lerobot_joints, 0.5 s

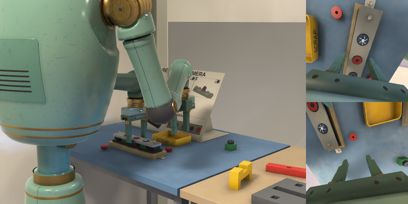R joints 13 12 -6 103 136 144 -114, 399 -266 94, 0 -1 -100, 91 -40 0, 50. L joints 45 -12 -70 57 67 -103 -19, 394 -95 50, -1 0 -100, -92 40 1, 62. Torso joints 423. Base. Camera -1105 -790 496, 91 38 -18, 38 -92 -1
{"right_j1.pos": 13.2, "right_j2.pos": 11.8, "right_j3.pos": -6.4, "right_j4.pos": 102.9, "right_j5.pos": 135.7, "right_j6.pos": 144.3, "right_j7.pos": -114.3, "right_grip.pos": 46, "left_j1.pos": 45.2, "left_j2.pos": -12.1, "left_j3.pos": -69.8, "left_j4.pos": 56.8, "left_j5.pos": 67.4, "left_j6.pos": -103.2, "left_j7.pos": -19.0, "left_grip.pos": 56, "t1.pos": 423.0, "forward.pos": 0.0, "left.pos": 0.0, "turn_left.pos": 0.0}

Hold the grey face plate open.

{"right_j1.pos": 13.2, "right_j2.pos": 11.8, "right_j3.pos": -6.4, "right_j4.pos": 102.9, "right_j5.pos": 135.7, "right_j6.pos": 144.3, "right_j7.pos": -114.2, "right_grip.pos": 46, "left_j1.pos": 45.2, "left_j2.pos": -12.1, "left_j3.pos": -69.7, "left_j4.pos": 56.9, "left_j5.pos": 67.6, "left_j6.pos": -103.6, "left_j7.pos": -18.9, "left_grip.pos": 32, "t1.pos": 423.0, "forward.pos": 0.0, "left.pos": 0.0, "turn_left.pos": 0.0}
